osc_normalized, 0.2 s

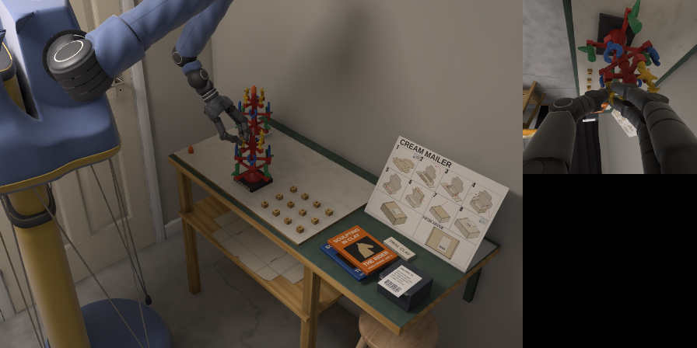R 613 -103 226, 35 -50 -79, 92 34 19, 0, tips 0 -12 176, 15 10 178, -15 10 178. Base. Camera -224 -1682 1300, 42 71 -57, 86 -51 -1

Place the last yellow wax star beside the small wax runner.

[-0.006, 0.000, -0.032, 0.000, 0.000, 0.000, 1.00, 0.000, 0.000, 0.000, 0.000, 0.000, 0.000, 0.000, 0.000, 0.000, 0.000, 0.000, 0.000]
